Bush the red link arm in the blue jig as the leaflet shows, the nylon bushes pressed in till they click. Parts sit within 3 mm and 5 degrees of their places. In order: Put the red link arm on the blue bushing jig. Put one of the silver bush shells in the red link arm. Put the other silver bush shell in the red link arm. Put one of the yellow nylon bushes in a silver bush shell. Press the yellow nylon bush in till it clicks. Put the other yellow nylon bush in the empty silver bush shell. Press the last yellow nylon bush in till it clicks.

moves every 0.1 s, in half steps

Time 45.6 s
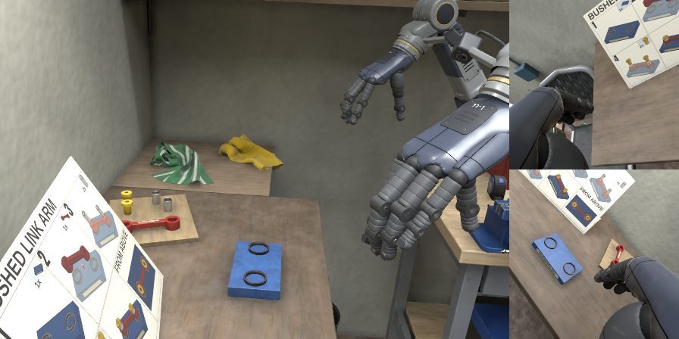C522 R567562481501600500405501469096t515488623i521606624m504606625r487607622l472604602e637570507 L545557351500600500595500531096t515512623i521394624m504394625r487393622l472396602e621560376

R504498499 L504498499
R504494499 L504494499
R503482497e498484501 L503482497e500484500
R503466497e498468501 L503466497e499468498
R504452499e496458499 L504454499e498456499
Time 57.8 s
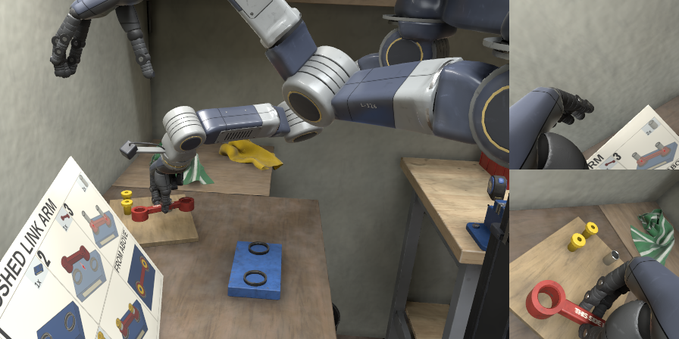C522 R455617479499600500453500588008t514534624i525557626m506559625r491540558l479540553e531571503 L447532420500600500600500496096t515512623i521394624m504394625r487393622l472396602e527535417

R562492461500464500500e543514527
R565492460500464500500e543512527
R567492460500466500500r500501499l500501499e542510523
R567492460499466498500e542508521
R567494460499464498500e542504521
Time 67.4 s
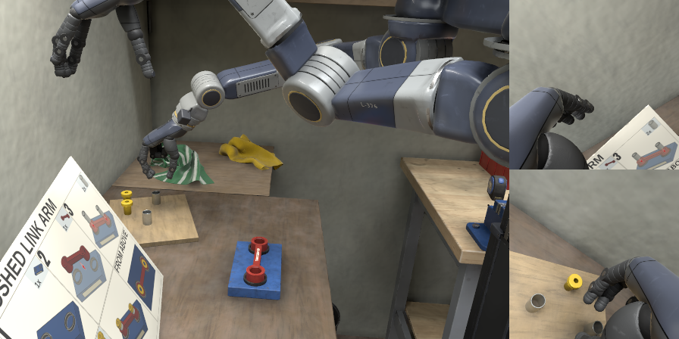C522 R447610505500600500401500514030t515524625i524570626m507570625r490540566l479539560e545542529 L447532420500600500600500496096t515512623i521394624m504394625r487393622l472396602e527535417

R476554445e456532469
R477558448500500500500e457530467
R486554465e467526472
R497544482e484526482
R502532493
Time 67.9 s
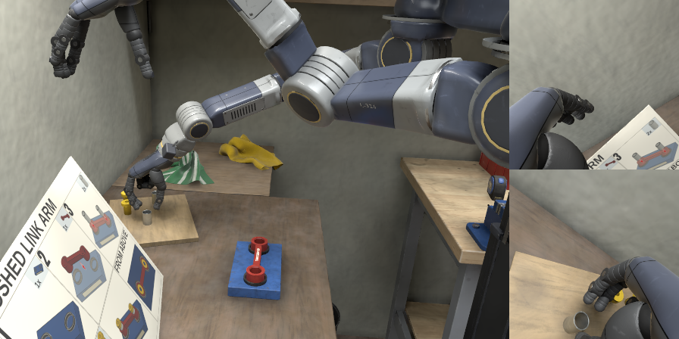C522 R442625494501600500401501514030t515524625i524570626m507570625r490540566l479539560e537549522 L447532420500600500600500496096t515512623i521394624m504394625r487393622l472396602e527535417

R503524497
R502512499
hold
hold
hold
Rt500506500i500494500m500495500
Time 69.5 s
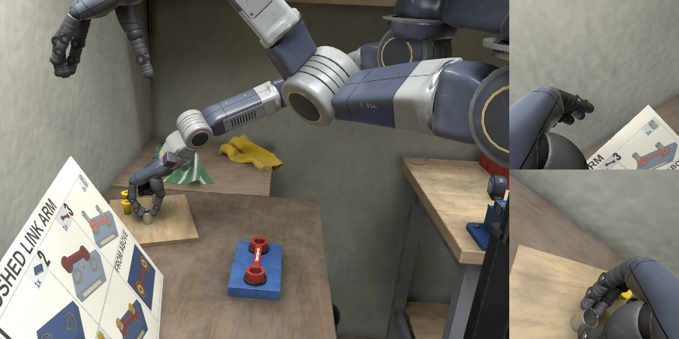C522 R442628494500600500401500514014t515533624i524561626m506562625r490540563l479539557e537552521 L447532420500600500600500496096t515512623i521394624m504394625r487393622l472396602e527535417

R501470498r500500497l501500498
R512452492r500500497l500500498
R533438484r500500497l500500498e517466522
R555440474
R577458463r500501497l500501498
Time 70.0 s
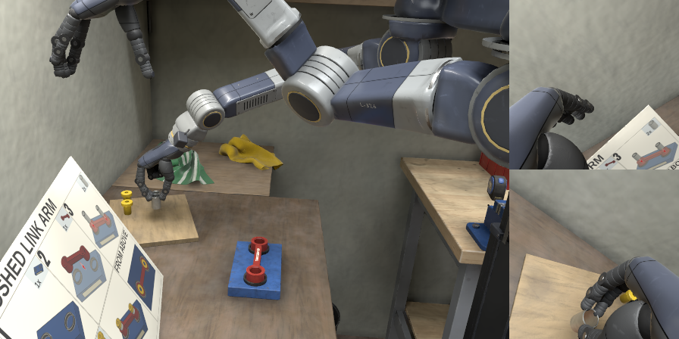C522 R448616491500600500401500514014t515533624i524561625m506562625r491540559l479540553e541546526 L447532420500600500600500496096t515512623i521394624m504394625r487393622l472396602e527535417

R590476457
R595488456e549508519
R595492456r499501499l500501499e546506516
R595494454e543510512
R597494453e542514509
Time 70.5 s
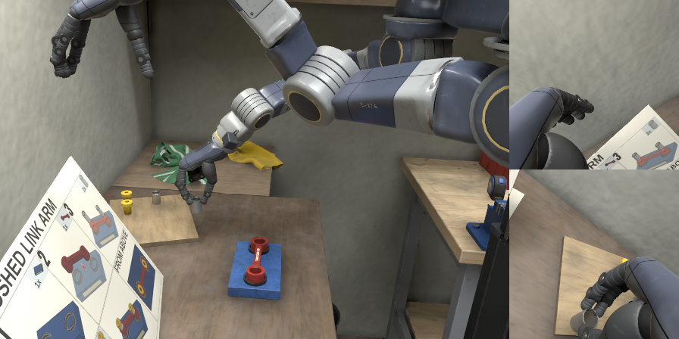C522 R476612478500600500401500514014t515533624i524561625m506562625r490542557l478541551e555548531 L447532420500600500600500496096t515512623i521394624m504394625r487393622l472396602e527535417

R597494453r500502499e539516505
R595494454e536518502
R595496454e534520501
R593502454e529522498
R588512458e526526495
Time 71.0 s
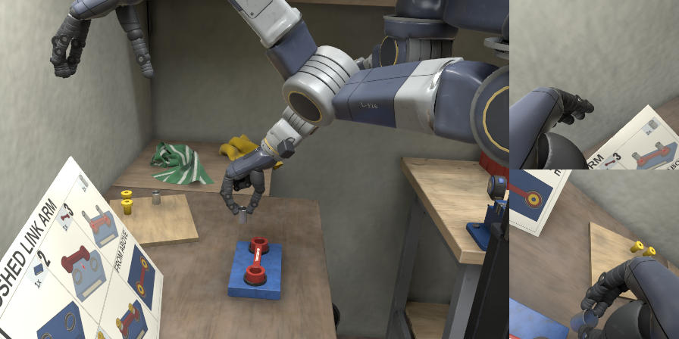C522 R501611466500600500401500514014t515533624i524561625m506562625r490543556l478541551e566553531 L447532420500600500600500496096t515512623i521394624m504394625r487393622l472396602e527535417

R567522466e519524494
R536528481
R514526492
R505514496
hold
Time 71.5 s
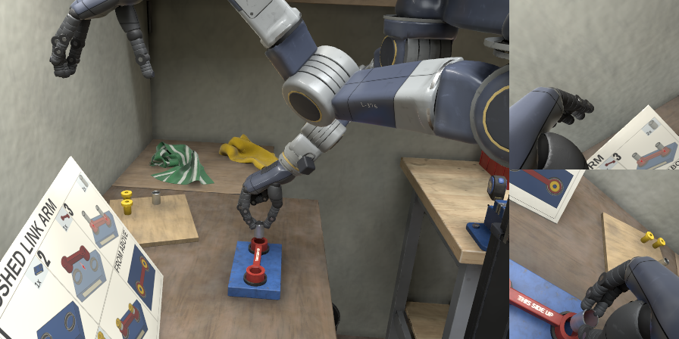C522 R508617463500600500401500514014t515533624i524561625m506562625r490543556l478541551e569558530 L447532420500600500600500496096t515512623i521394624m504394625r487393622l472396602e527535417

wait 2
R503500497
R504504499
R504508499
R504510499
R504508499
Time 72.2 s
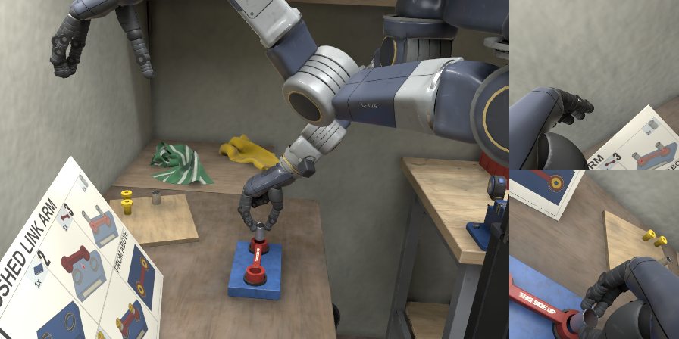C522 R508619463500600500401500514014t515533624i524561625m506562625r490543556l478541551e570558530 L447532420500600500600500496096t515512623i521394624m504394625r487393622l472396602e527535417

R501508498
R501510498
R503510497
R504508499
R502508499
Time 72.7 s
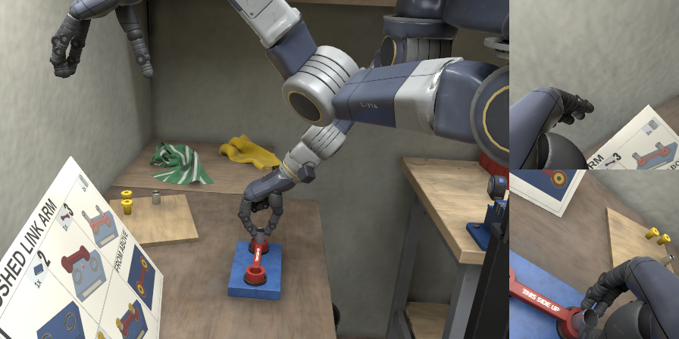C522 R509621463500600500401500514014t515533624i524561625m506562625r490543556l478541551e570559529 L447532420500600500600500496096t515512623i521394624m504394625r487393622l472396602e527535417

R501508498
R501508498
R501510498
R502510499
R502506499
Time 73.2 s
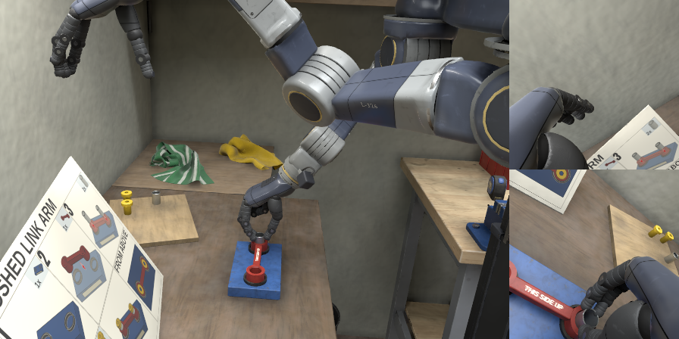C522 R508624463500600500401500514014t515533624i524561625m506562625r490543556l478541551e570560529 L447532420500600500600500496096t515512623i521394624m504394625r487393622l472396602e527535417

hold
hold
hold
Rt501507498i499496499m500496499
Rt499500500i500499500m500499500
Rt500499500i500501500m500502500
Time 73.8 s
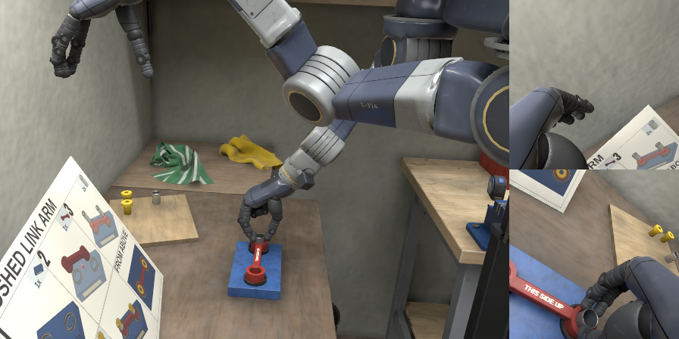C522 R508625463500600500401500514016t514531624i524562626m506563625r490543556l478541551e571560529 L447532420500600500600500496096t515512623i521394624m504394625r487393622l472396602e527535417

R503498497t500498500i500503500m500503500
Rt500497500i500504500m500504500
Rm500503500
Rt500497500i500503500m500501500r500499501l500499501
Rt501498500r500499502l501498503
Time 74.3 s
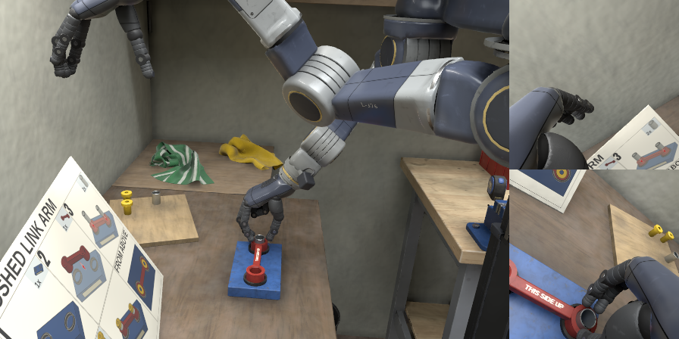C522 R509625463500600500401500514023t514528624i524566626m506567625r490543556l478541551e571560529 L447532420500600500600500496096t515512623i521394624m504394625r487393622l472396602e527535417

Rr500498506l500498505
Rm500501500r500499504
R501490498r500499506l500500502
R502472499r500499505l501500502
R487458512t500497500i499503500m500503500r500499503
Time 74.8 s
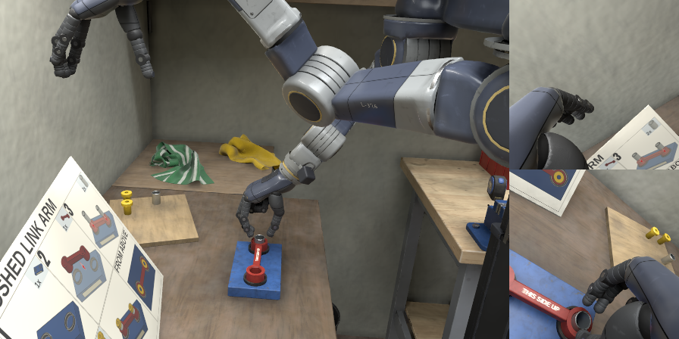C522 R508622463500600500401500514025t515527624i524567626m506568625r490540564l478539556e570559529 L447532420500600500600500496096t515512623i521394624m504394625r487393622l472396602e527535417

R463456531r500500502
R443464548i500502500l500500502e490446522
R432478559e489448518
R427490563e486452515
R425494564e482460509
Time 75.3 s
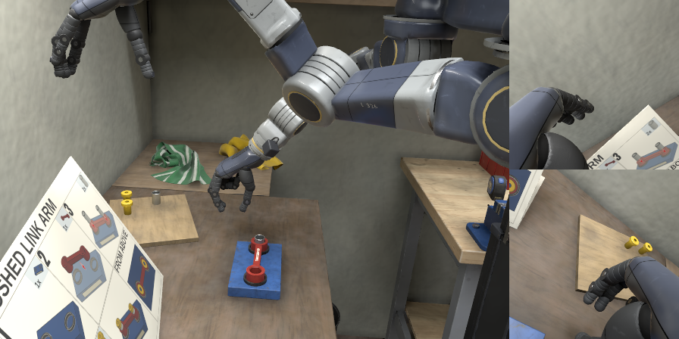C522 R491614479501600500401501514031t515524624i524570626m506570625r490540566l479539559e567547534 L447532420500600500600500496096t515512623i521394624m504394625r487393622l472396602e527535417

R425496565e479464506
R425496565e472462504
R425496565e467464501
R425496565e466474497
R425496565e463480494
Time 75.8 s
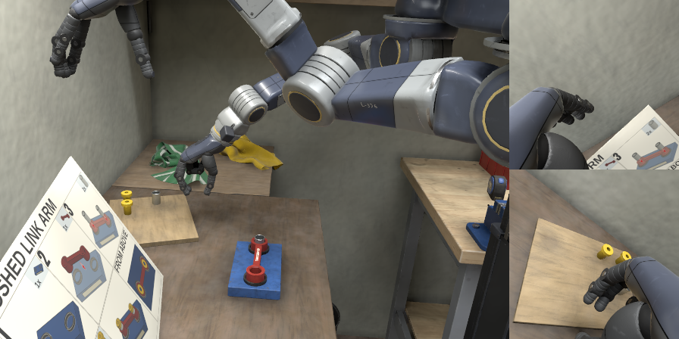C522 R469614498501600500401501514031t515524624i524570626m506570625r490540566l479539559e559537534 L447532420500600500600500496096t515512623i521394624m504394625r487393622l472396602e527535417

R427496565501500502500e458480491
R427498563e457482489
R427498563e452490485
R429500562e451504481
R432506559e454520478
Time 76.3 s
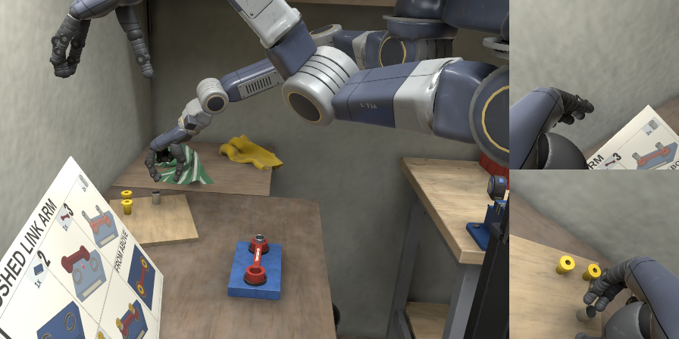C522 R448614516501600500401501514031t515524624i524570626m506570625r490540566l479539559e547533531 L447532420500600500600500496096t515512623i521394624m504394625r487393622l472396602e527535417

R449516546e460532478
R472526527e474530483
R491522511
R501510502
hold
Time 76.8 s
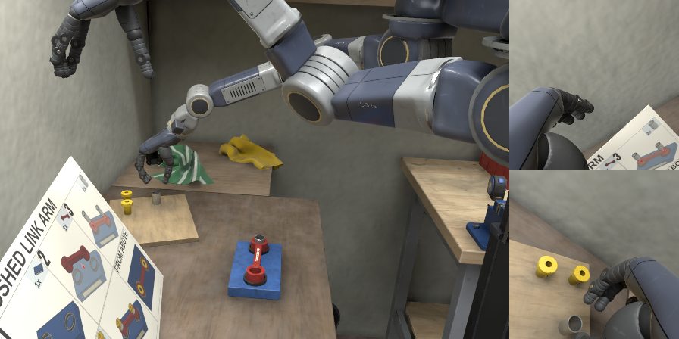C522 R442619522500600500401500514031t515524624i524570626m506570625r490540566l479539559e541539527 L447532420500600500600500496096t515512623i521394624m504394625r487393622l472396602e527535417

R503498497
hold
R501506498
R499516498
R499526496
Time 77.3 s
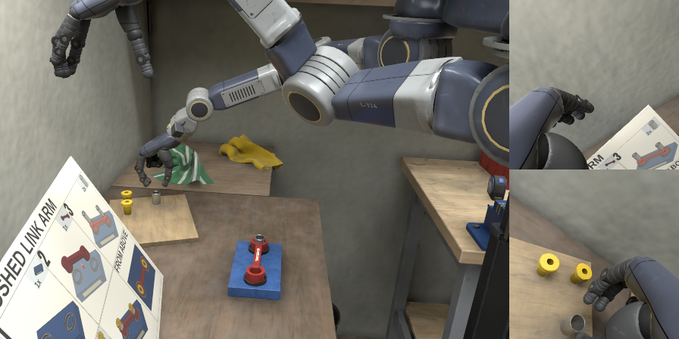C522 R442621522500600500401500514031t515524624i524570626m506570625r490540566l479539559e541540527 L447532420500600500600500496096t515512623i521394624m504394625r487393622l472396602e527535417

R501530496
R503528497
R502522499
R503514497
hold
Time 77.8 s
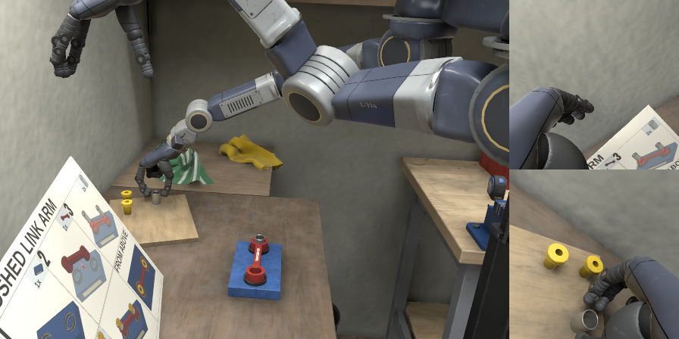C522 R442628521500600500401500514031t515524624i524570626m506570625r490540566l479539559e540545525 L447532420500600500600500496096t515512623i521394624m504394625r487393622l472396602e527535417

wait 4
R501496498
hold
hold
hold
Rt500505500i500494500m500495500
hold
Rt500505500i500494500m500495500
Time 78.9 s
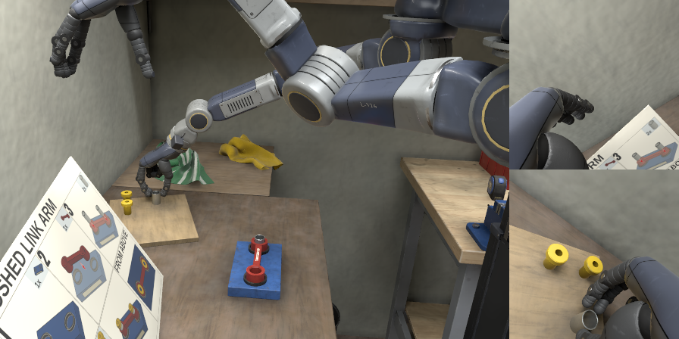C522 R442628521500600500401500514022t515528624i524565626m506566625r490540566l479539559e539545525 L447532420500600500600500496096t515512623i521394624m504394625r487393622l472396602e527535417

Rt500504500i500493500m500495500
Rt500504500i500494500m500495500
Rt500504500i500493500m500495500
Rt500503499i499497499m500499499
Rt501509497i499495498m500497498r500500498l500500499
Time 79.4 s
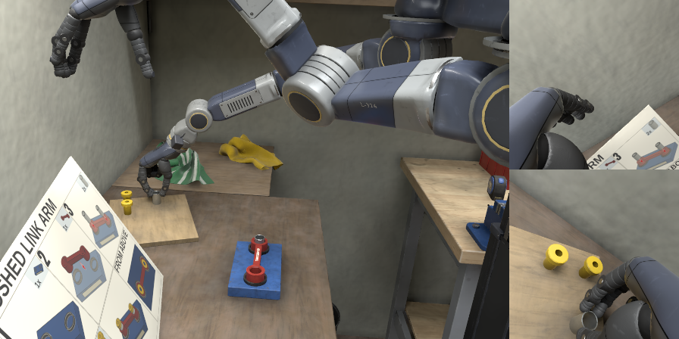C522 R442628521500600500401500514016t515530625i524559626m506562625r490540566l479539559e539545525 L447532420500600500600500496096t515512623i521394624m504394625r487393622l472396602e527535417

Rt502516495i498494497m500495497r500500497l501500497
Rt502516495i498493497m500494497
R503488497t502516495i498492497m500492497r500500497l501501497
R503470497r500500497e497480505
R509452489i499491497r500500497l500500498e503464512
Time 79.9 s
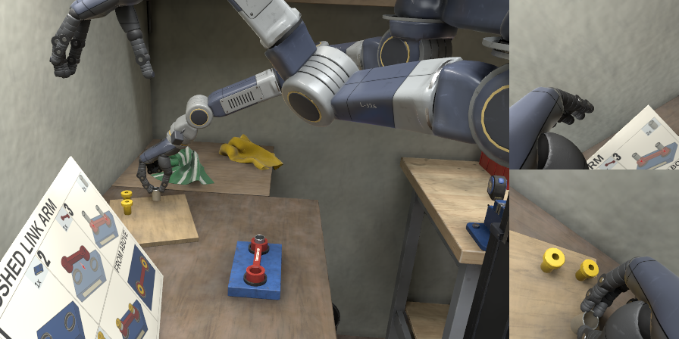C522 R442624521500600500401500514014t515532624i524559625m507562625r490540561l479540555e540543526 L447532420500600500600500496096t515512623i521394624m504394625r487393622l472396602e527535417

R523438471r500500497l500500498
R539440449500496500500
R553458431498486501500r500501497l500501498
R560478420500482500500e532478516
R563490417500484500500e526488511
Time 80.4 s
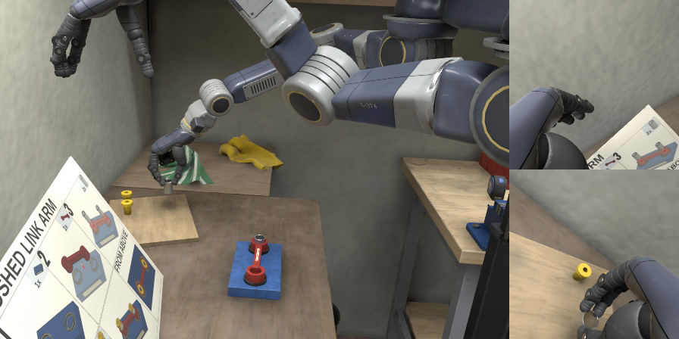C522 R454613505499600500400499504013t515532624i525558625m507562625r491541557l479541552e548533531 L447531420500600500600500496096t515512623i521394624m504394625r487393622l472396602e527535417

R563494415500484500500r499501499l500501499e521496508
R563496415499484498500e519502507
R563494415499486498500e516506506
R565494415498486501500r500501499e516512504
R565496415500486500500
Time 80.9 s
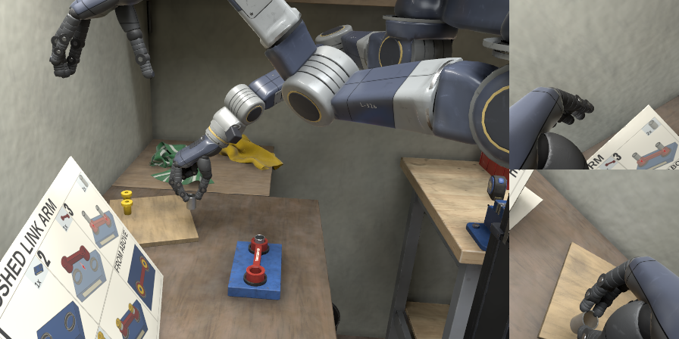C522 R469612484499600500400499492013t515532624i525558625m507562625r490542557l478541551e554534533 L447532420500600500600500496096t515512623i521394624m504394625r487393622l472396602e527535417

R563494417499486498500
R563494417499484498500
R563496415500484500500
R563496415500486500500e485526490
R563496415500486500500
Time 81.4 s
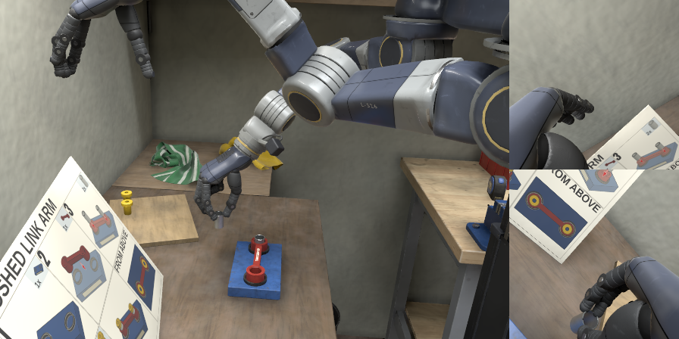C522 R488611459499600500403499477013t515532624i525558625m507562625r490543556l478541551e554541532 L447532420500600500600500496096t515512623i521394624m504394625r487393622l472396602e527535417

R563496415500484500500
R565496416499484498500
R562502420499486498500e461536474
R557512425500486500500
R543522442502490499500
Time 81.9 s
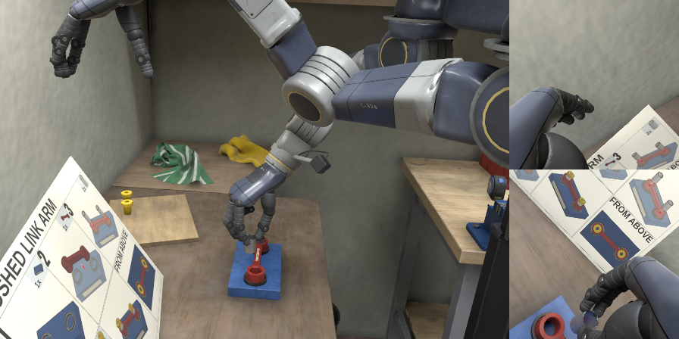C522 R503612440500600499407499464013t515532624i525558625m507562625r490543556l478541551e546552526 L447532420500600500600500496096t515512623i521394624m504394625r487393622l472396602e527535417

R523530466
R511526486
R505512496
hold
hold
hold
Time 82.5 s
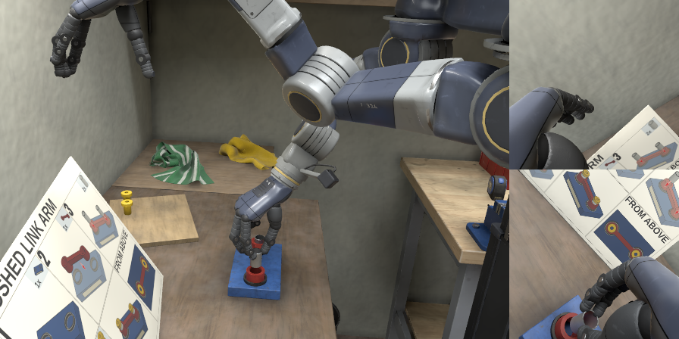C522 R506617435500600500407500463013t515532624i525558625m507562625r490543556l478541551e544558522 L447532420500600500600500496096t515512623i521394624m504394625r487393622l472396602e527535417

hold
hold
R502500499
R502502499
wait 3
R501500498
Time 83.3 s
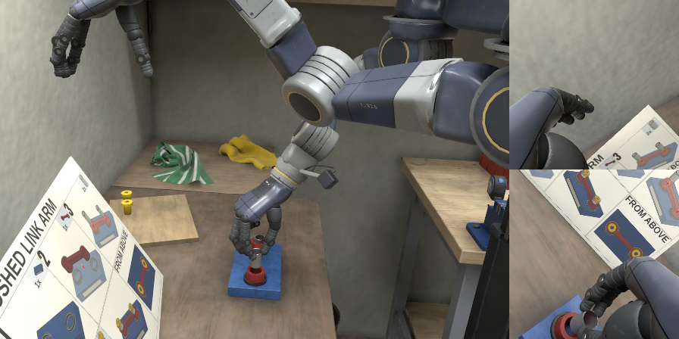C522 R506617435500600500407500463013t515532624i525558625m507562625r490543556l478541551e544558523 L447532420500600500600500496096t515512623i521394624m504394625r487393622l472396602e527535417

R503504497t503515495
R503508497
R503510497
R503510497
R504508499
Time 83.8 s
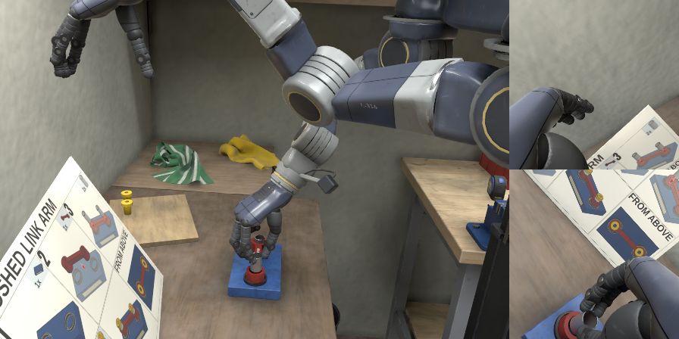C522 R506619435500600500407500463013t516532624i525559625m507561625r490543556l478541551e545559522 L447532420500600500600500496096t515512623i521394624m504394625r487393622l472396602e527535417

R502508499
R501508498
R501508498
R501510498
R501510498
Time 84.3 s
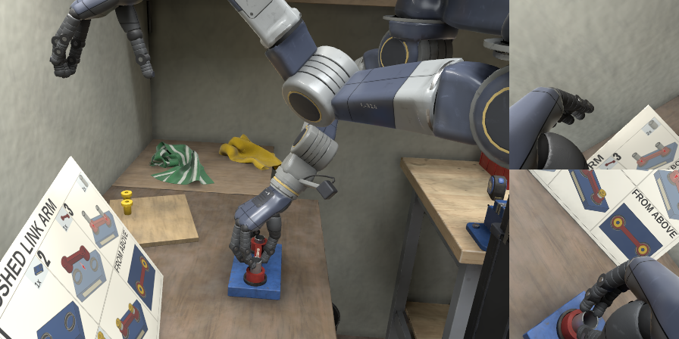C522 R506622435500600500407500463013t516532624i525559625m507561625r490543556l478541551e546560522 L447532420500600500600500496096t515512623i521394624m504394625r487393622l472396602e527535417

R503508497
R504508499
R502508499
R501506498
hold
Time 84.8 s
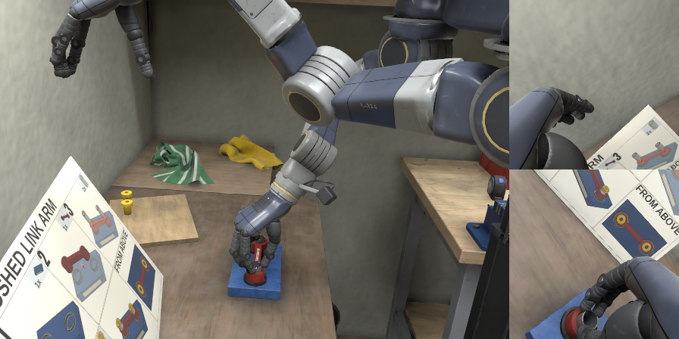C522 R506624435500600500407500463013t516532624i525559625m507561625r490543556l478541551e546562522 L447532420500600500600500496096t515512623i521394624m504394625r487393622l472396602e527535417

hold
hold
Rt501508498i499496499m499496499
Rt499500500i500499500m500499500
Rt500498500i500501500m500501500
Rt500497500i500503500m501503500
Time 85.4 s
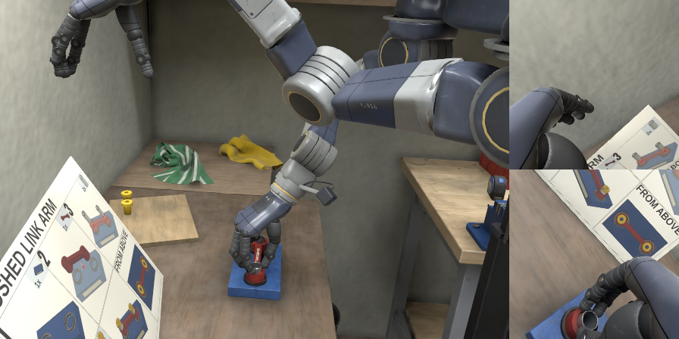C522 R506625435500600500407500463016t515529624i525559626m506562625r490543556l478541551e546562522 L447532420500600500600500496096t515512623i521394624m504394625r487393622l472396602e527535417

Rt501497500i500504500m500504500
Ri500504500m500504500
Rt500499500i500506500r500498502l500499502
Ri499504500r500499504l500499503
Rt499500500l501497504
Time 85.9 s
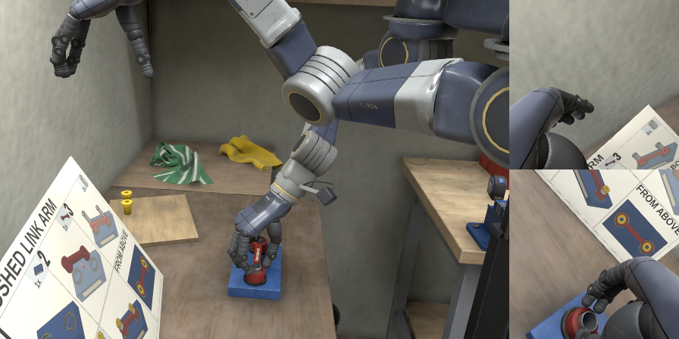C522 R506625435500600500407500463025t516527624i525567626m507567625r490541558l478541553e546562522 L447532420500600500600500496096t515512623i521394624m504394625r487393622l472396602e527535417

Rr500499506l501499505
R502488499r500499505
R500468500r500499505l500500503e490478507
R487458512500502500500t500494500i500506500m500506500r500500502
R463458531500508500500r500500501l500500501
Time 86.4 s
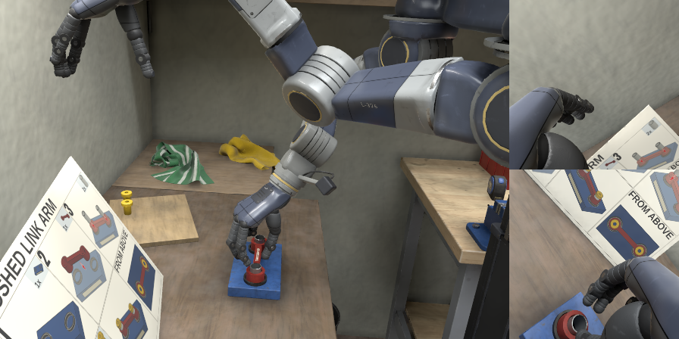C522 R504619437500600500407500463027t515526624i524568626m507568625r490540565l479539559e545557523 L447532420500600500600500496096t515512623i521394624m504394625r487393622l472396602e527535417

R442468550500518500500
R429480562500526500500
R424490568500528500500e506474513
R420496569500528500500e501476510
R419496571501526502500e499484504
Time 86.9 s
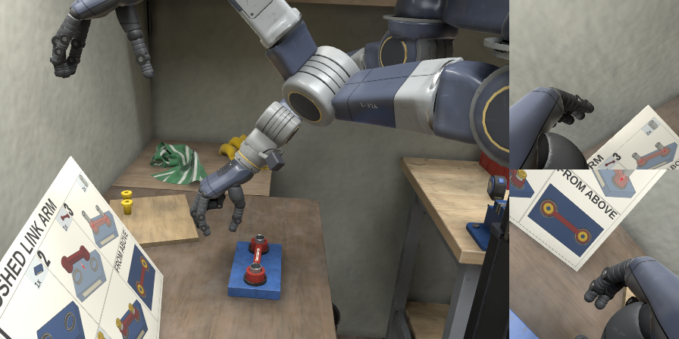C522 R485614454500600500401500485037t515521624i524573626m507573625r490540566l478539559e547549527 L447532420500600500600500496096t515512623i521394624m504394625r487393622l472396602e527535417

R421496571501526502500e494486502
R421498571500526500500e487488498
R420498569500526500500e482492495
R420496569501526502500e479494492
R420496569501526502500e474494489
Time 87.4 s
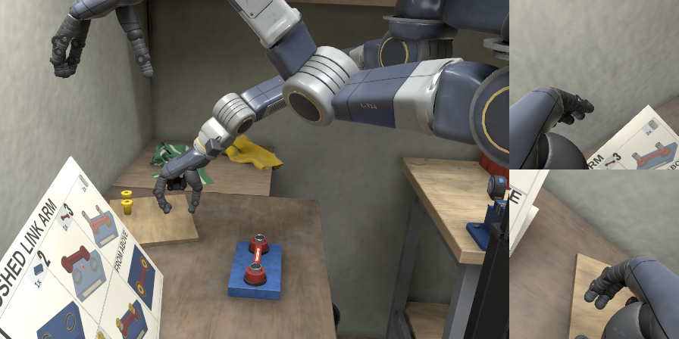C522 R462614474500600499400500510037t515521624i524573626m507573625r490540566l478539559e543546527 L447532420500600500600500496096t515512623i521394624m504394625r487393622l472396602e527535417

R420496569501526502500e468494484
R421496571501526502500e463496480
R421496571502528501500e460496476
R420496569502528499500e454498470
R425500565500526500500e455504465
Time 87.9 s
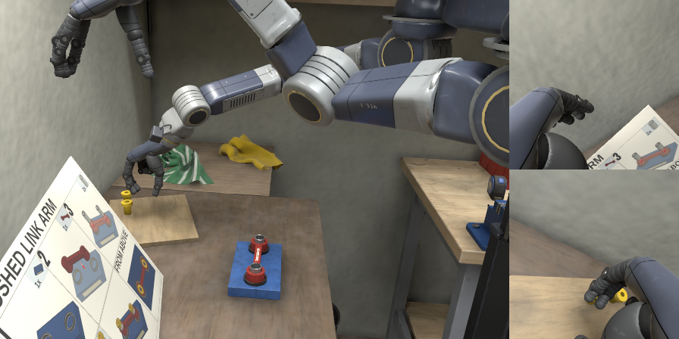C522 R439613494500600500406501535037t515521624i524573626m507573625r490540566l478539559e533545521 L447532420500600500600500496096t515512623i521394624m504394625r487393622l472396602e527535417

R434506559501524502500e456504463
R452516543501518502500
R472526525502508501500
R487524512
hold
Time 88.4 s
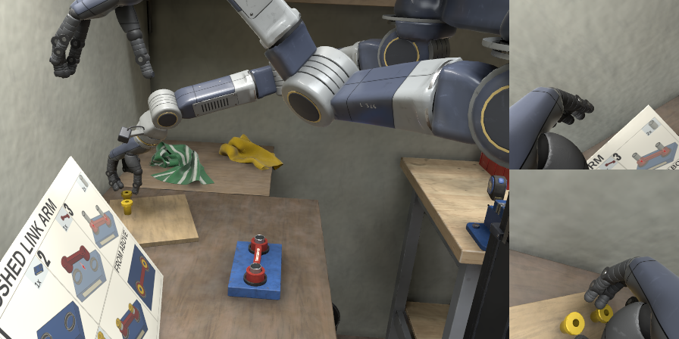C522 R427618505500600500412500547037t515521624i524573626m507573625r490540566l478539559e525547513 L447532420500600500600500496096t515512623i521394624m504394625r487393622l472396602e527535417

hold
hold
hold
hold
hold
R503498495
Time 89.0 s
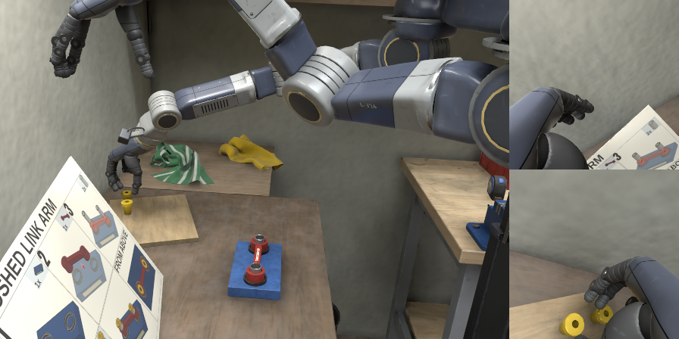C522 R427618505500600500412500547037t515521624i524573626m507573625r490540566l478539559e525547513 L447532420500600500600500496096t515512623i521394624m504394625r487393622l472396602e527535417

hold
hold
hold
R502510499
R502522499500502500500
R501530498
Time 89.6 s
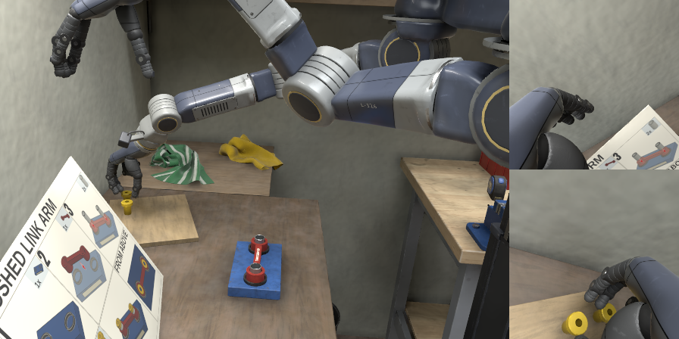C522 R427621505500600500412500547037t515521624i524573626m507573625r490540566l478539559e525549512 L447532420500600500600500496096t515512623i521394624m504394625r487393622l472396602e527535417

R501528498500500500500
R503524497
R504518499
R502510499
hold
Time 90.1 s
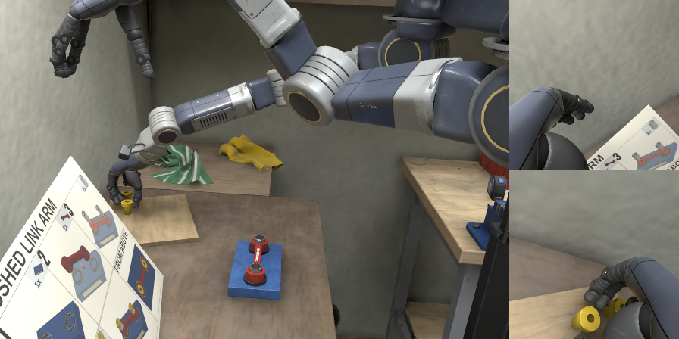C522 R427627505500600500412500547037t515521624i524573626m507573625r490540566l478539559e524552510 L447532420500600500600500496096t515512623i521394624m504394625r487393622l472396602e527535417

hold
R503496497
Rt500504500i500494500m500496500
Rt500505500m500495500
Ri500493500m500495500
Rt500504500i500493500m500495500
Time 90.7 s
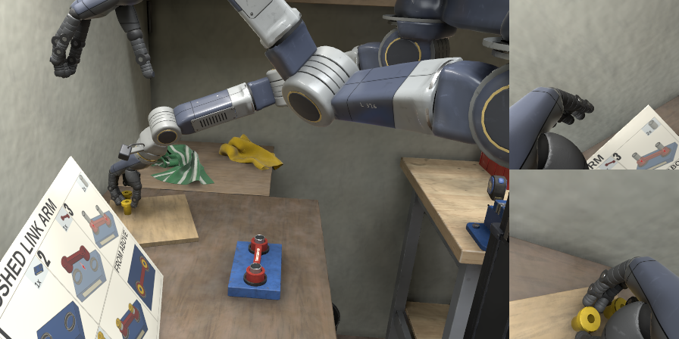C522 R427627505500600500412500547027t515525624i524567626m507568625r490540566l478539559e524552510 L447532420500600500600500496096t515512623i521394624m504394625r487393622l472396602e527535417

Rt500503500i500493500m500495500
Rt500504500i500493499m500495500
Rt499500500i500497499m500499500
Rt500508498i499495498m499497498r500500499
Rt502516495i498492497m499494497r500500497l501500497
